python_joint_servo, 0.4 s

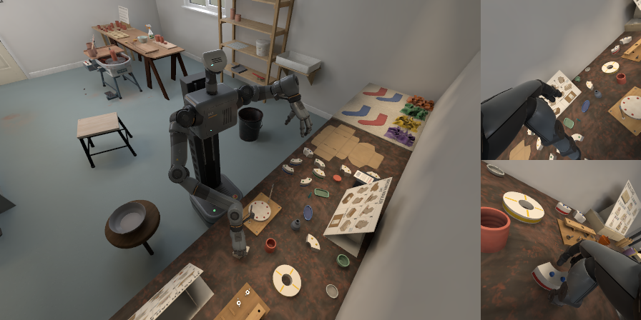R joints 37 39 -51 71 19 -61 77, 685 -285 785, 0 1 -100, 86 -51 -1, 32, tips 17 13 123, 26 79 125, 6 44 75, -13 40 67. L joints 61 78 -25 130 79 -97 61, 510 200 1239, 0 0 -100, -100 0 0, 96, tips 17 13 122, 29 -106 123, 6 -107 125, -18 -107 121. Torso joints 679. Base. Camera 958 -566 1859, -52 46 -72, 63 77 4
right.servo_j([0.649, 0.674, -0.898, 1.240, 0.326, -1.073, 1.350])
right.gripper.move(0.032)
right.move_thumb(0.017, 0.013, 0.123)
right.move_index(0.026, 0.079, 0.125)
right.move_middle(0.006, 0.044, 0.075)
right.move_ring(-0.013, 0.040, 0.067)
left.servo_j([1.068, 1.368, -0.432, 2.270, 1.376, -1.692, 1.069])
left.gripper.move(0.096)
left.move_thumb(0.017, 0.013, 0.122)
left.move_index(0.029, -0.106, 0.123)
left.move_middle(0.006, -0.107, 0.125)
left.move_ring(-0.018, -0.107, 0.121)
torso.move(0.679)
base.move(0.000, 0.000, 0.000)

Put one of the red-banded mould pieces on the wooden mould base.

right.servo_j([0.646, 0.651, -0.908, 1.195, 0.308, -1.039, 1.359])
right.move_index(0.027, 0.079, 0.125)
right.move_middle(0.006, 0.044, 0.076)
